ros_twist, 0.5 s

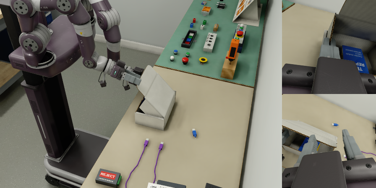R 472 -75 247, 88 22 -42, 40 -83 39, 58. L 498 86 115, 98 5 -18, 6 -100 4, 2. Base. Camera 855 -1011 1059, -27 70 -66, 93 36 0

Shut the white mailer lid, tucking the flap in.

right_twist: {linear: {x: 0.020, y: 0.062, z: 0.056}, angular: {x: -0.54, y: 0.10, z: 0.41}}
right_gripper: {position: 0.058}
left_twist: {linear: {x: 0.000, y: 0.000, z: 0.000}, angular: {x: 0.00, y: 0.00, z: 0.00}}
left_gripper: {position: 0.000}
cmd_vel: {linear: {x: 0.000, y: 0.000}, angular: {z: 0.000}}
